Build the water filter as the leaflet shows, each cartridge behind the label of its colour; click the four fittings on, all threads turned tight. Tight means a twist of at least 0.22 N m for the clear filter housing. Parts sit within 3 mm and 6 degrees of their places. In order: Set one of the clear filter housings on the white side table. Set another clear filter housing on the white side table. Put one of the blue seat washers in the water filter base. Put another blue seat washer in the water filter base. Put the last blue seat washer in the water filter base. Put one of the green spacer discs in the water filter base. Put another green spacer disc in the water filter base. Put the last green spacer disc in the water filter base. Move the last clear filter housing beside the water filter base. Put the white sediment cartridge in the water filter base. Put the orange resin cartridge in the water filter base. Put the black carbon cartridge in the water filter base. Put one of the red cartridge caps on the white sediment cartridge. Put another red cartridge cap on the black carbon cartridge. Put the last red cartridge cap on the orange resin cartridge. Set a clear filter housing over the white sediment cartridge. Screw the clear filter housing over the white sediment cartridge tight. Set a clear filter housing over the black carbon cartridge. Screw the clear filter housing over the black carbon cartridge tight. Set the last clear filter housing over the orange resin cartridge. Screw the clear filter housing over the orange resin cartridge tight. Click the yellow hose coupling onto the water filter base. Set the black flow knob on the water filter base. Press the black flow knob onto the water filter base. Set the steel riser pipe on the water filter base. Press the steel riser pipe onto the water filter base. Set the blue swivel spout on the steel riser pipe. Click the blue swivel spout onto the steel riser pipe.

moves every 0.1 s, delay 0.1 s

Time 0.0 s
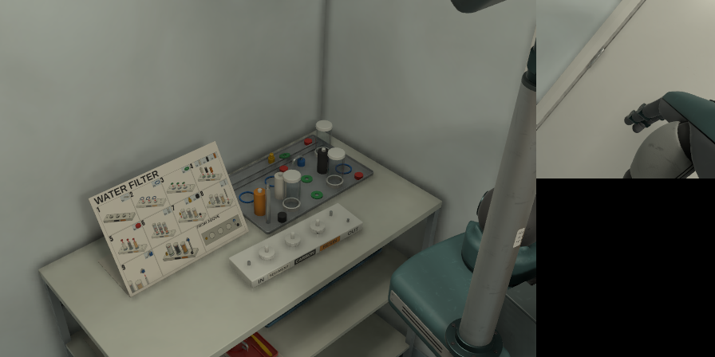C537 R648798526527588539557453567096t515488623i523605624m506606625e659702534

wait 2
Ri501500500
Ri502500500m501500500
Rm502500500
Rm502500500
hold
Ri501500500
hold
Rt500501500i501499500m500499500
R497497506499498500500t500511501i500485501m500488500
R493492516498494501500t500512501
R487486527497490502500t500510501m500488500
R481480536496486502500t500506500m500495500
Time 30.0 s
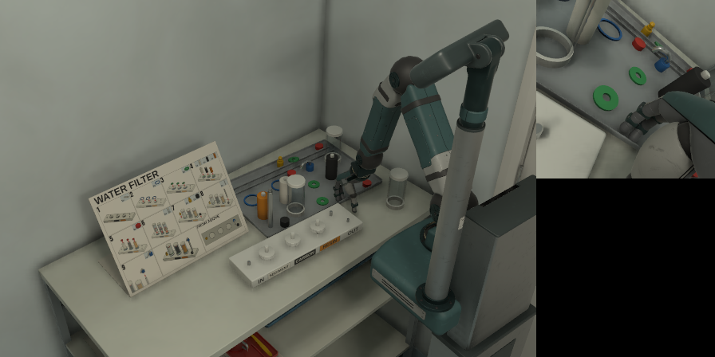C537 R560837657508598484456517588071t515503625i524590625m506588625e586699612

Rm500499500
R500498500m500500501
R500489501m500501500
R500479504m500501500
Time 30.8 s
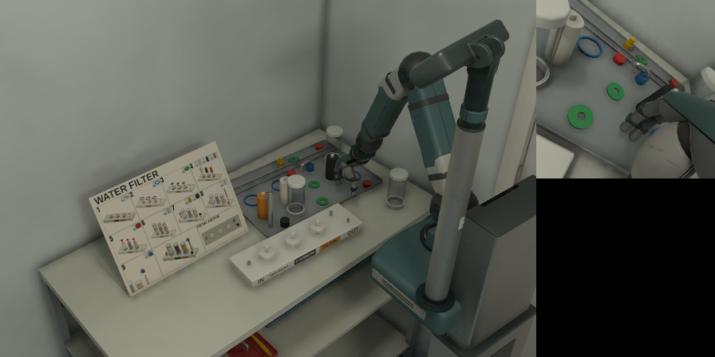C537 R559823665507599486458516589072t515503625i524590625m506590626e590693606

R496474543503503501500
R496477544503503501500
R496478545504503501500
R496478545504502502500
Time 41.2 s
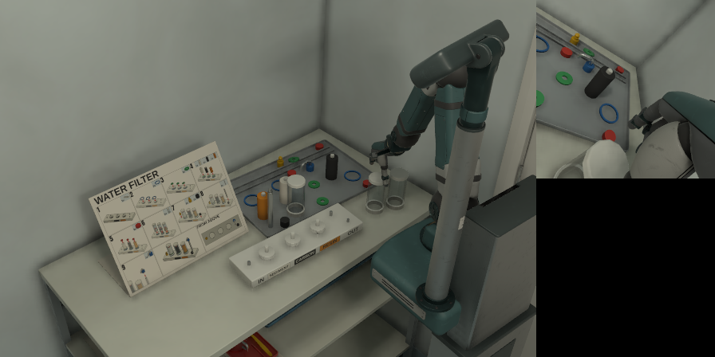C537 R582807658500600499475500597069t515489623i515603625m506543575e606680586

R494475517t500513496i500492499
R489481531500499500500t500509491i500492490
R486499542t500504493i500496494
R485517545t500502495i500497492
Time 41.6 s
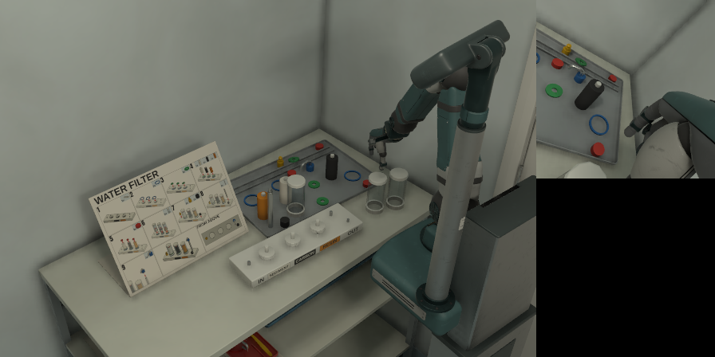C537 R580797665499600500474500597043t515507621i515588624m506544574e606679583

R485526545500499500500t500502498i500499500
R485528544501499500500t500508498i501493500m500500498
R486531542t500503498i500498500m501500500
R487535538501499500500t500506498i501494498m500500498
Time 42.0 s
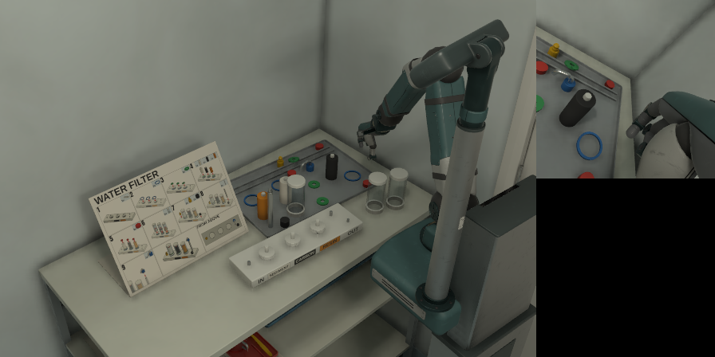C537 R573806684500600499473501596037t516511616i515583619m506544574e601687602

R489541532t501508498i501491497m500500497
R491544524t500510499i501489498
R495540514t499494500i499506498m500500502
R498531506t499490501
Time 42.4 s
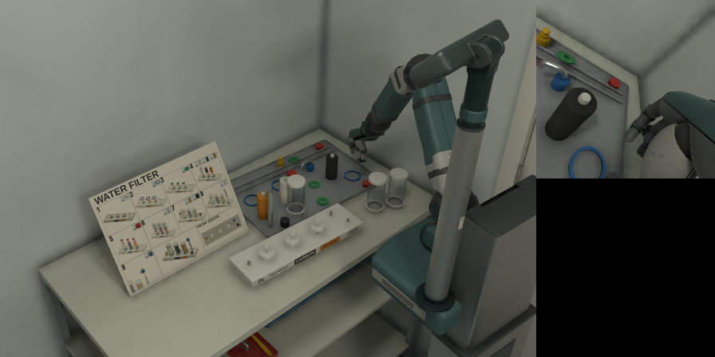C537 R569823698500600499472501596023t516520613i516573616m506544571e596701619

R500518501
hold
hold
hold
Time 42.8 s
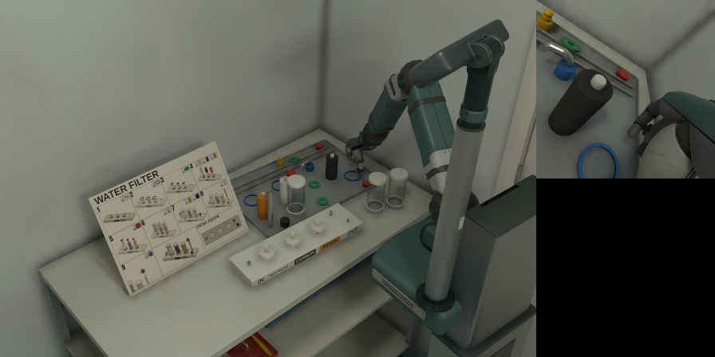C537 R568831700500600500472500596037t515511614i515583615m506544574e594707624

R500508500
R499515499
R499519499
R500518500
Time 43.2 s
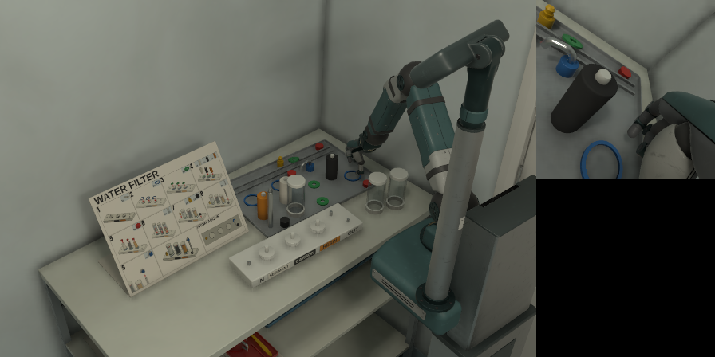C537 R568834700500600500472500596038t515510614i515583615m506544574e594709625

R500517500
R500515500
R500509500
hold
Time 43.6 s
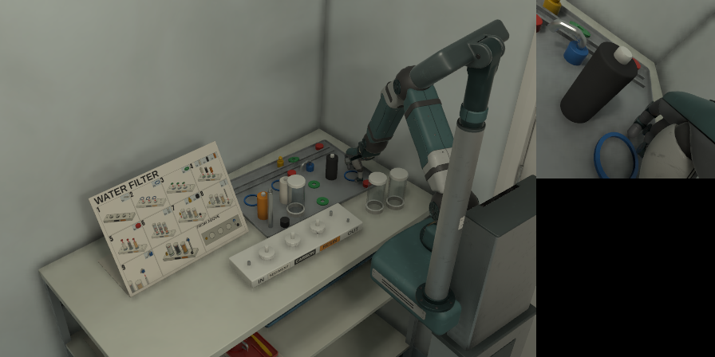C537 R568842700500600500472500596038t515510614i515583615m506544574e593714628

hold
R500505500t501506493i501495493
R500507500
R500508500
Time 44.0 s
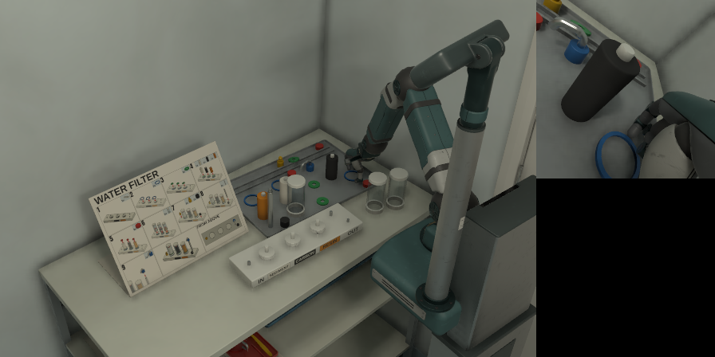C537 R568842700500600500472500596036t515511613i515582613m506544574e593714629

R500505499t499500502i499499502
R500505499t499501503i500496502m500500498
R500505499500500500500t499502503m500500497
R501506499m500500497
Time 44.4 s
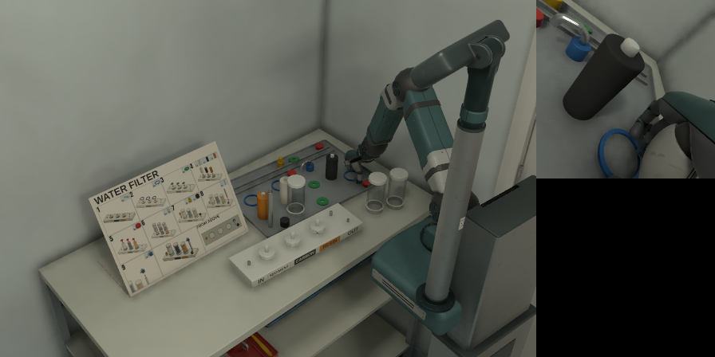C537 R568843700500600500472500596033t516514609i515580610m506544574e592715629

Rm500500497
Rm500500497
hold
Rm500500497
R500502499
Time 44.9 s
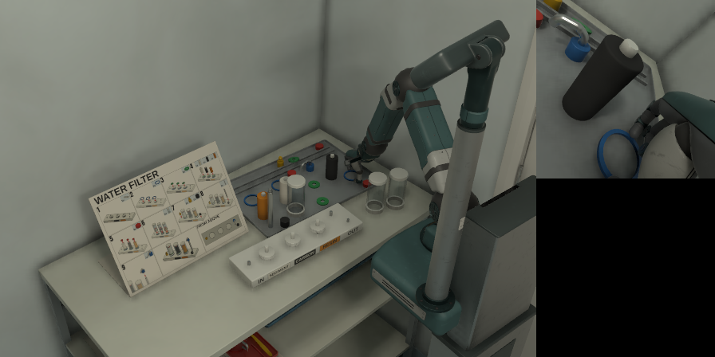C537 R568843700500600500472500596032t516514609i515580610m506544569e593715629

R500498499m500500497
R500494499
R500489499t500503499i500497499m500501498
R500480498
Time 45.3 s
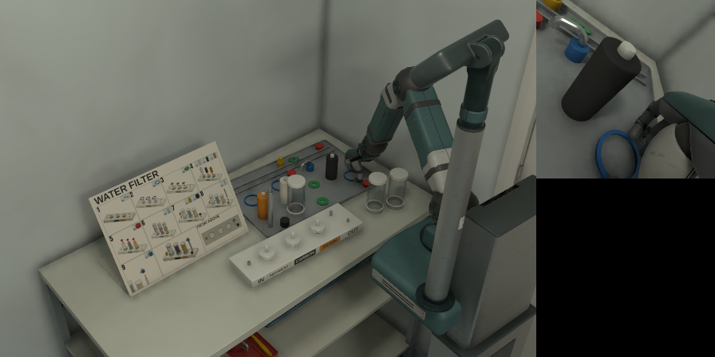C537 R568842700500600500472500596031t515515611i516579610m506544566e593714629

R499473495
R496467486500498500500
R493465474500497500500
R490473462500496500500
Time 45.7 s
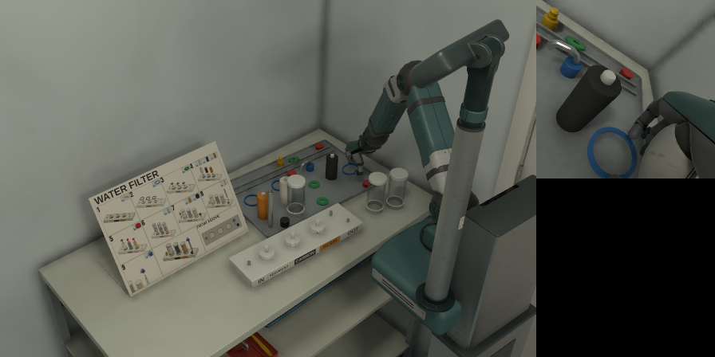C537 R567831697500600500471500596029t515516610i516577610m506545565e594706623

R488484453500494500500i500499500
R486493449499493500500t501501497i501498498m500499510
R486496448499493500500
R485498447499492500500i501498499m500499508
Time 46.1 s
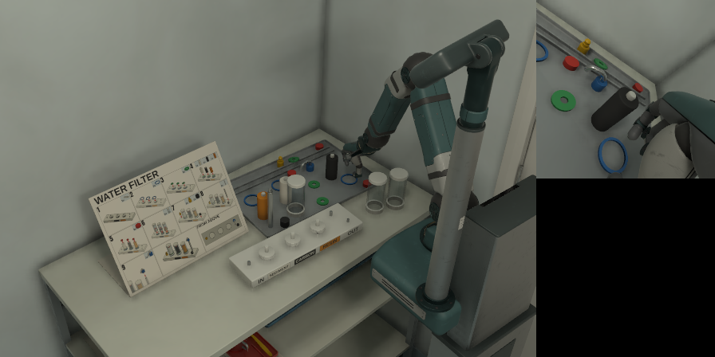C537 R563823679500600501464499593027t516518609i516576609m506544566e593695611

R484499447500491500500t501505499i501495500
R484499452500492500500i500495500
R490499472499495500500i500495500
R495500491i500495500
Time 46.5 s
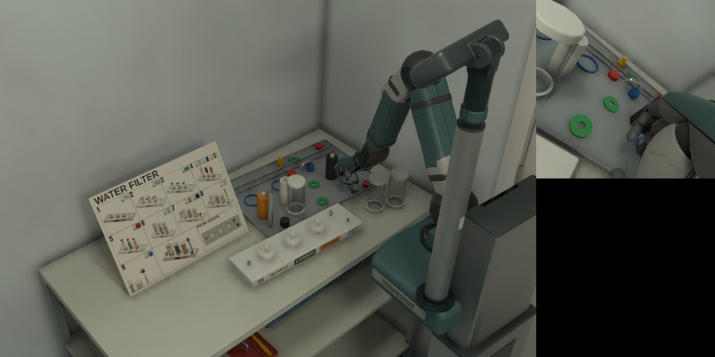C537 R557822657500600501453499588020t517521606i517571608m506543574e591689601

Rt500501500i501495500
Rt500503500i501495500
Rt500504500i500495500
Rt500504500i500495500
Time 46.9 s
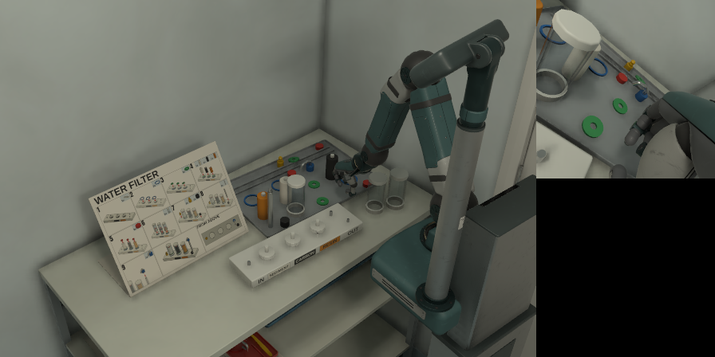C537 R556822655500600500452500588015t517524606i518565608m506543574e590689600

Rt501504500i501495500
Rt501504500i501495500
Rt501504500i501495500
Rt500504500i500495500
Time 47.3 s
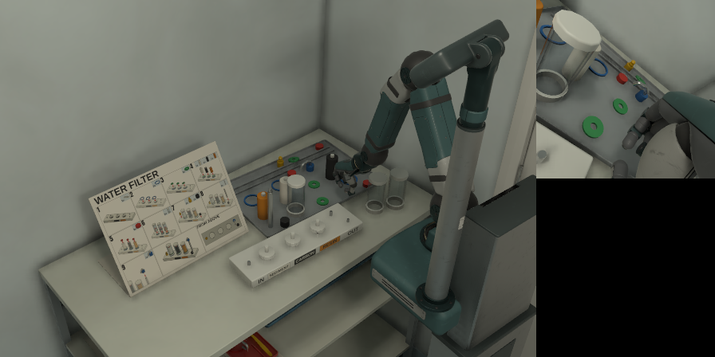C537 R556822655500600500452500588007t517529607i519559608m506543574e590689600

Rt500504500i500495500
Rt500504500i500495500
Rt500504500i501496500
Rt500499500i500504500
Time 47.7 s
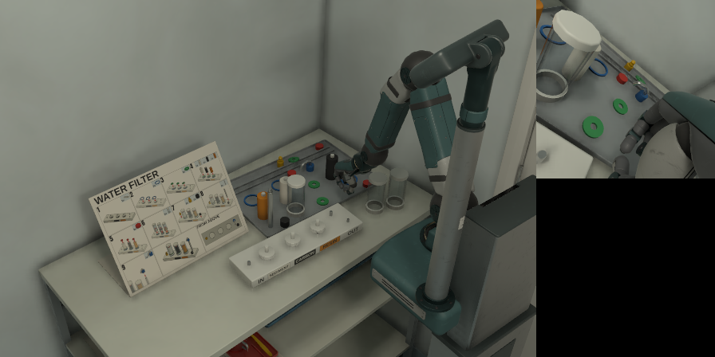C537 R556822655500600500452500588000t518534607i519554608m506543574e590689600

R501494504500501500500t499492501i498515500
R503487509t500496500i499507500
R505487521500503500500t499490499i498514499
R508491535500506500500t498484504i497520505
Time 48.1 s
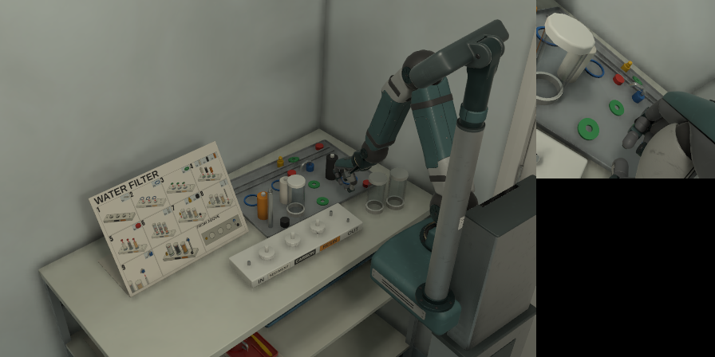C537 R556820657500600500453500588008t517530607i518563608m506543574e592688599

R510498544500507500500t497484507i497520507
R511502547500507500500t498487506
R512506547500506500500t499493503
R512509546500506500500t500496501
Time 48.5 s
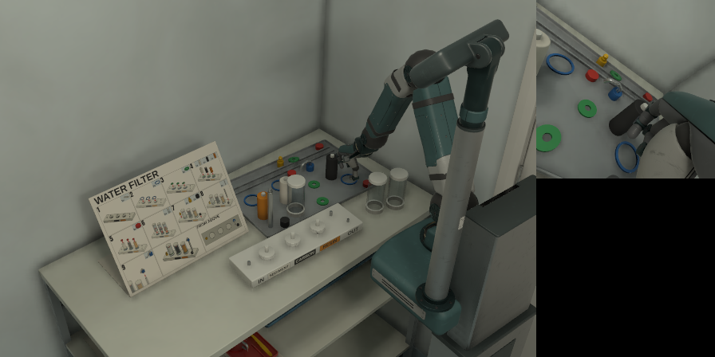C537 R560818673500600500461500592033t515514613i515582615m506543574e593691605

R511516542500505500500
R510523536501504500500
R507525524501503500500
R504523513
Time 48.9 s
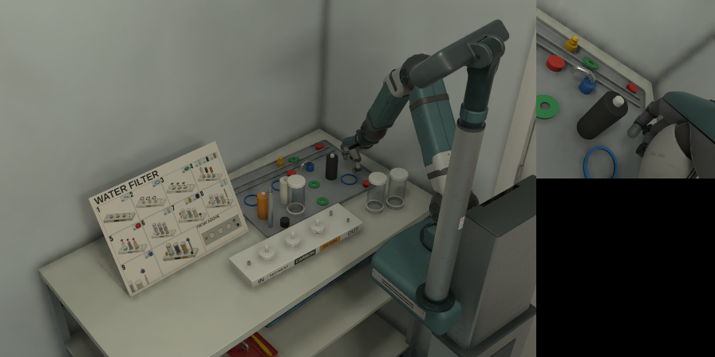C537 R564824691500600499468501595038t515510614i515583615m506543574e593700617

R502515504
R501506501
hold
hold
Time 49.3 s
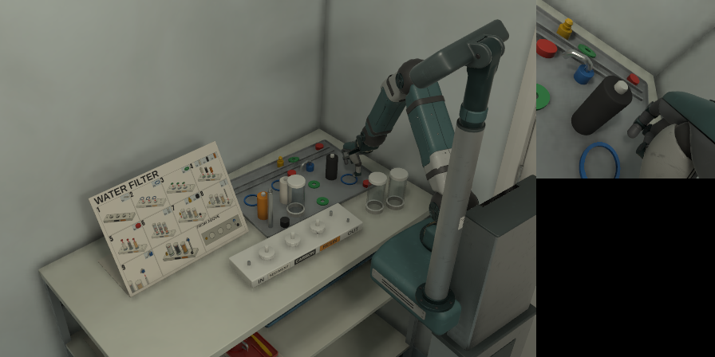C537 R565831694500600500469500595038t515510614i515583615m506543574e593705622

R500508500
R500515501
R500518501
R500517500
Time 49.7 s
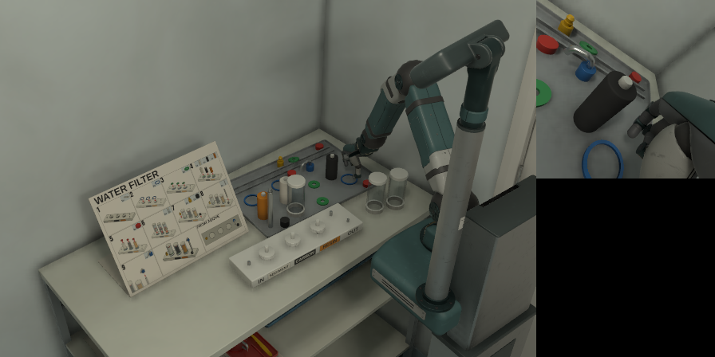C537 R565834694500600500469500595038t515510614i515583615m506543574e592707623

R500517499
R500516500
R500510500
R500503500
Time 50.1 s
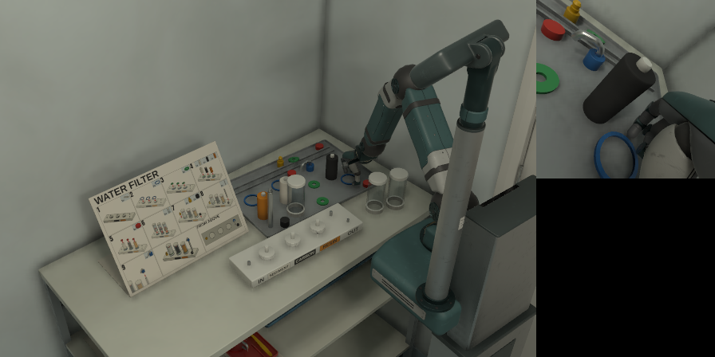C537 R565841694500600500469500595038t515510614i515583615m506543574e591712627

hold
hold
R500505500t501506494i501496493
R500507500t501505493
R500508500t501505494i501496494
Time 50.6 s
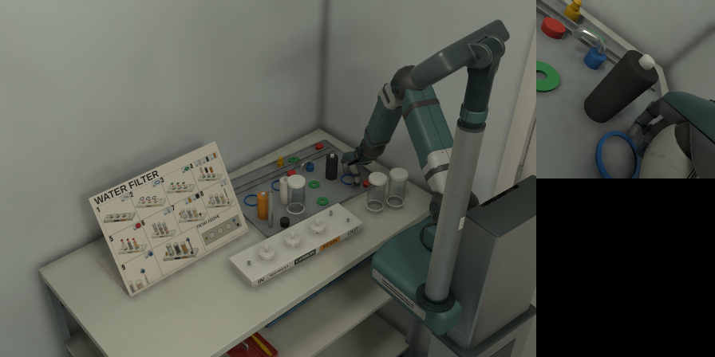C537 R565842695500600500469500595036t515511613i515582614m506543574e591713627

R500505500t500499502i500499501
R500504499t499501503i500496502m500500498
Rt499502503i500495502m500500497
R500506499m500500497
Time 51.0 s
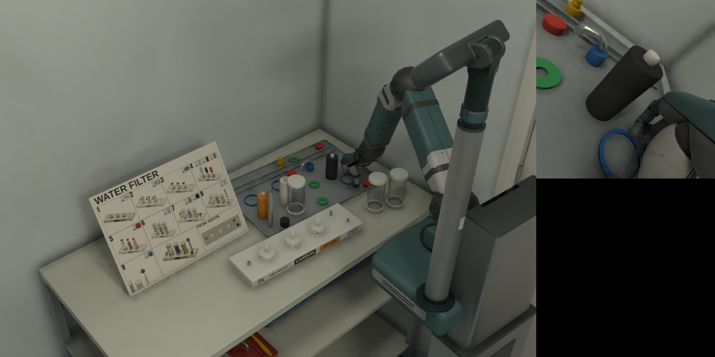C537 R565843695500600500469500595032t516514609i516580609m506543574e591714628

Rm500500497
Rm500500497
hold
R501506499m500500497
R501502499
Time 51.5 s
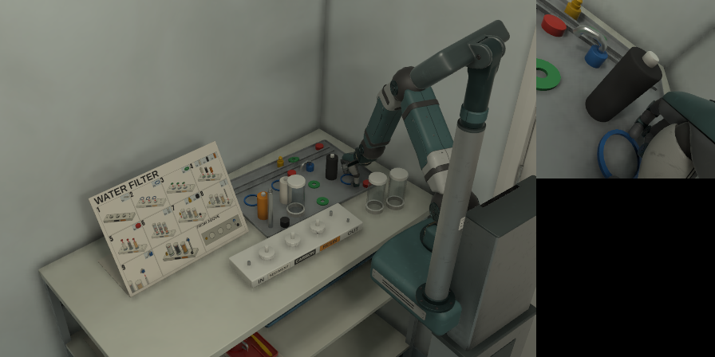C537 R565843695500600500469500595032t516514609i515580610m506543569e591714628

R500498498m500500497
R500494499
R500491499t500503499m500501498
R500493499t500503499m500501498
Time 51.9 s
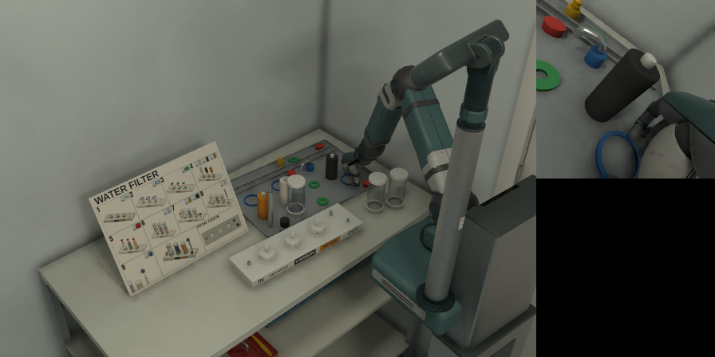C537 R565842695500600500469500595031t515514611i515578610m506543566e591713627

R500497500
hold
hold
R500487500
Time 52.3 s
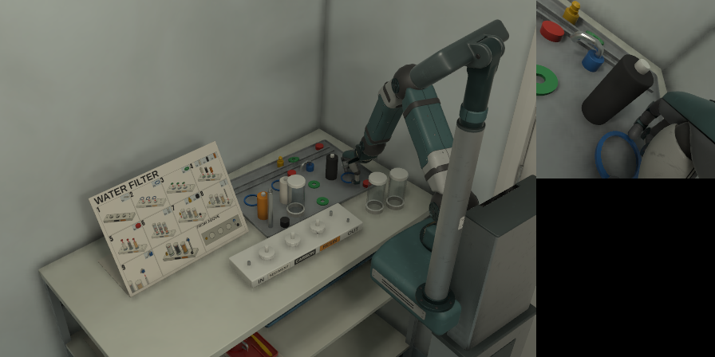C537 R565840695500600500469500595032t515515610i515578611m506544564e591711626

R500474499
R499462493500499500500
R497457485500498500500
R494461473500497500500
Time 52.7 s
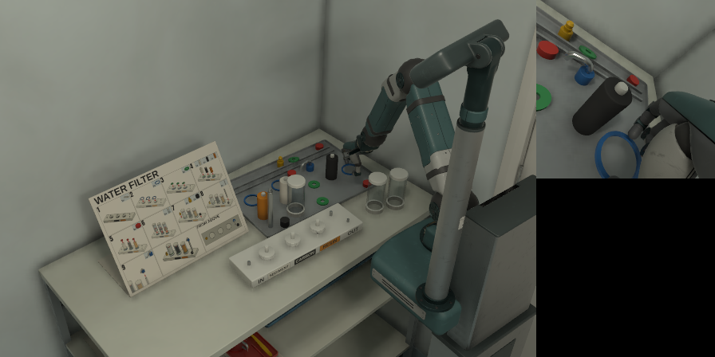C537 R565828693500600500468500595032t515515610i515578611m506544564e593704621

R491472461500496500500
R489485452499494500500
R488495448499493500500
R488500447499493500500
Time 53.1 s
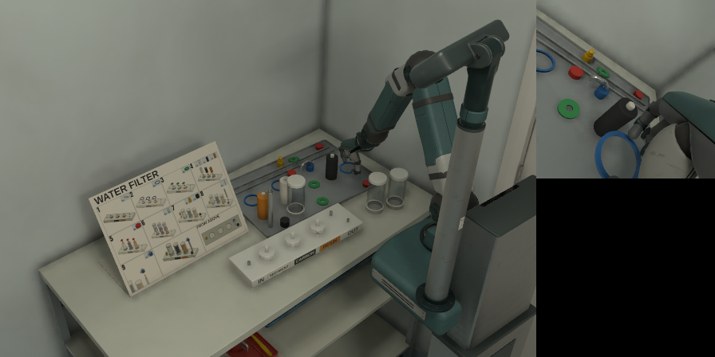C537 R561818676500600500462500592032t515515610i515578611m506544564e594692607

R487501447500492500500
R485501447500491500500
R482501448499490500500
R479501449499489500500
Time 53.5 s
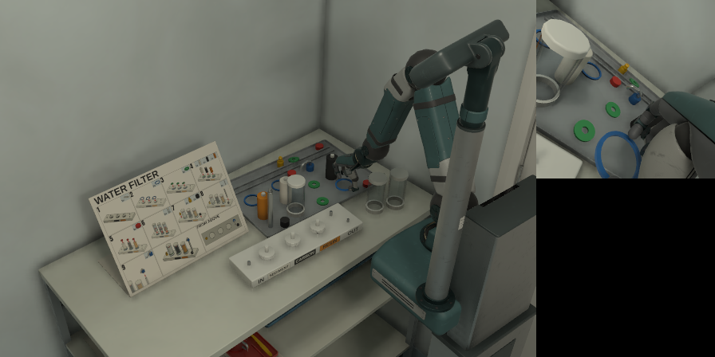C537 R556818653500600501451499587032t515515610i515578611m506544564e592687597

R475501450499487500500
R471501452499486500500
R468501454499485500500
R464501457500485500500
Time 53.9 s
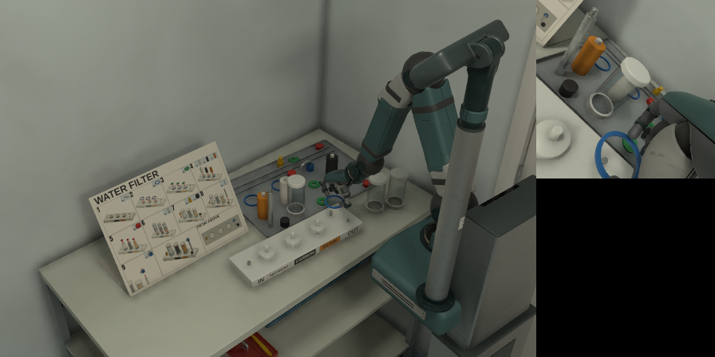C537 R546818633500600500435500576032t515515610i515578611m506544564e589684589

R461501459500485501500
R457501461499485501500
R455500463499485500500
R453501466499485500500
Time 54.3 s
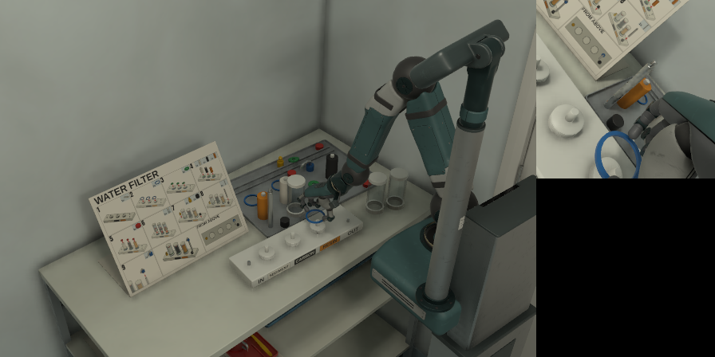C537 R530819617500600500420500560032t515515610i515578611m506544564e583684584

R452501467500486501500
R451501468500487501500
R452504468499488501500
R455511470499490500500
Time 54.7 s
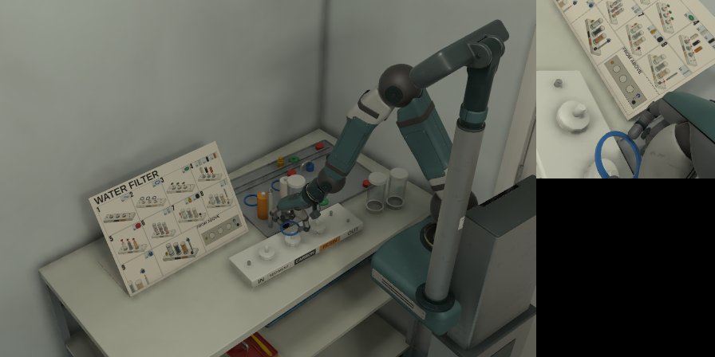C537 R511819605500600501409500542032t515515610i515578611m506544564e574687579

R460519474499491500500
R472524482500494501500
R486525490
R495517495
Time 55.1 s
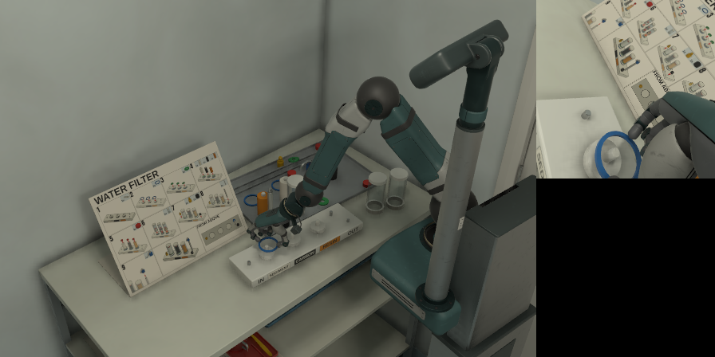C537 R497827596500600500405500532032t515515610i515578611m506544564e563694578

hold
R500500499500500500500
hold
R500500500
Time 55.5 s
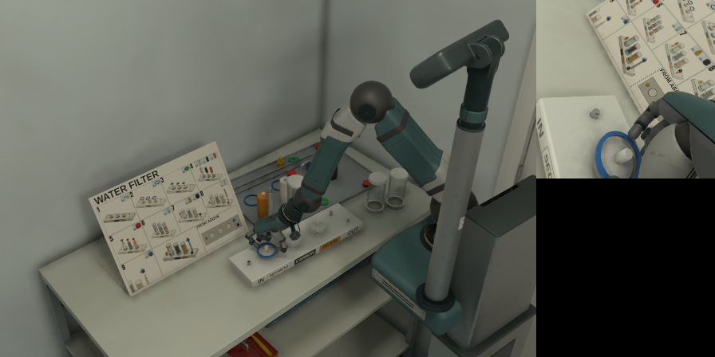C537 R496830595500600500405500532032t515515610i515578611m506544564e559697578

hold
R500501502497505501500
R500502503494509501500
R500505502495507501500
R500508501498503500500
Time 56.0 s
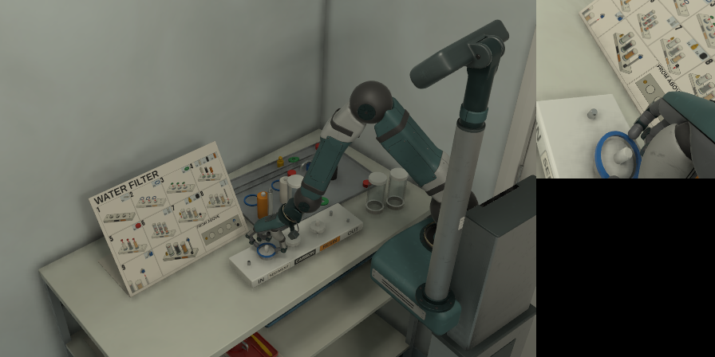C537 R496830595499600496408501538032t515515610i515578611m506544564e559697579

R500509500
R500509500
R501506500
hold
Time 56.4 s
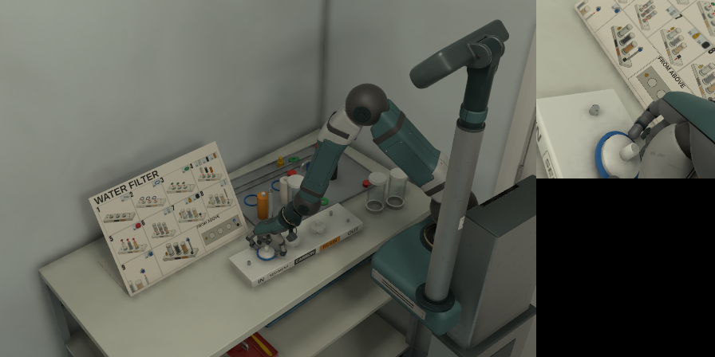C537 R496834595499600494409501541032t515515610i515578611m506544564e556700580

hold
hold
Rt500502500i500499500
Rt500501500i500499500
Rt500499503i500502504
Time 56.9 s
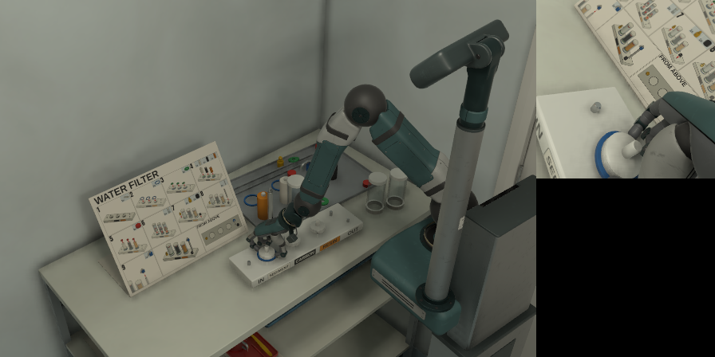C537 R496835596499600494409501541032t515515610i515578611m506544564e556700580

Rt500497506i500503506
Rt500496505i500504505m500500502
Rm500499504
R500501500t498498501i500503501
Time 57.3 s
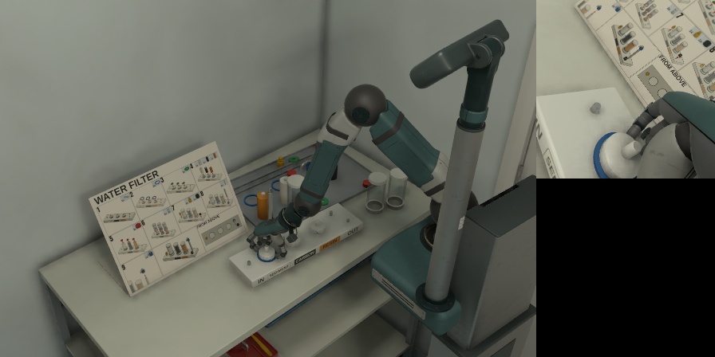C537 R496834596499600494409501541035t515512615i515580616m506544564e556700580

Ri500503501
Rt499498500
Rt500498500i500503501
Rt501498500
hold
Ri499503501
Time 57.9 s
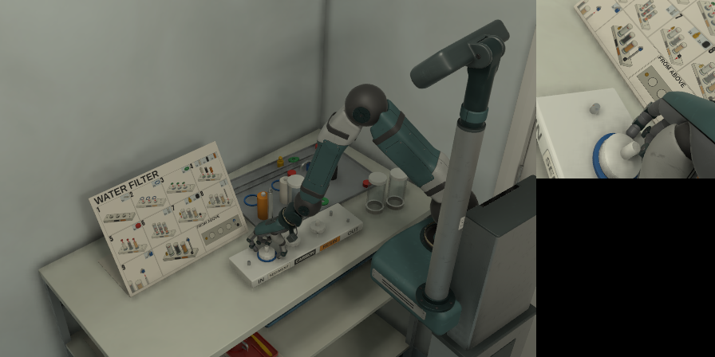C537 R496834596498600494409501541038t515510616i516582617m506543568e556700580

R500496500t501500499i500502499m500500506
R500484500i499502498
R499470503500501500500
R499458508500502500500t500500499i500499499
R497455518500504500500
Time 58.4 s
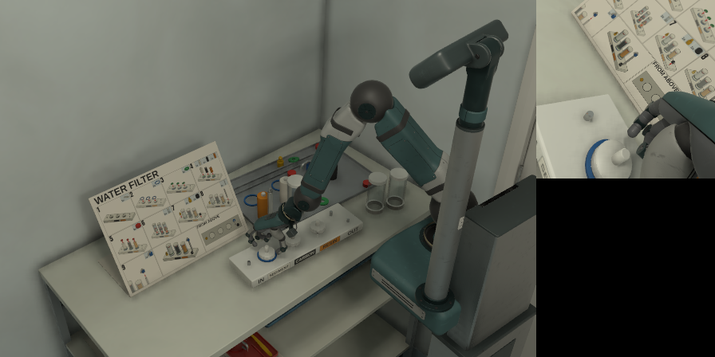C537 R496828596498600494409501541039t515510615i515584615m506543574e561695578

R495458528499507500500
R493466538499509500500
R492475545499510501500
R492481550499510501500
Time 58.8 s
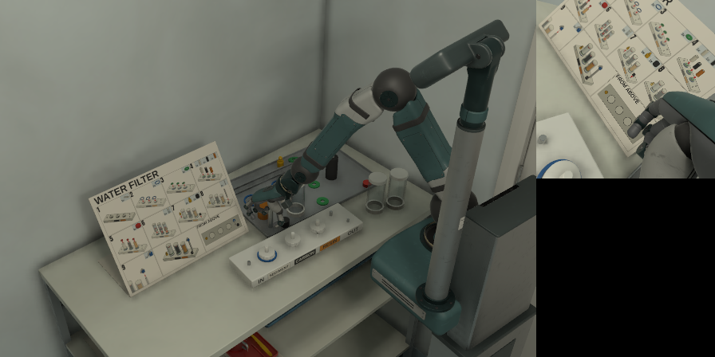C537 R494810607497600493413501549038t515510614i515583615m506543574e572688578

R492483551500510501500
R492484552500510501500
R492485552499510501500
R492484552499509501500
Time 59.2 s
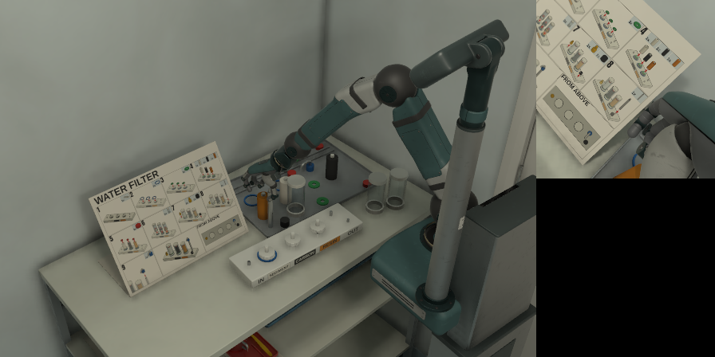C537 R490803627495600492421501561038t515510614i515583615m506543574e572689584

R492484551500509501500
R492486552500509502500
R492491552500508502500
R493503548500507501500
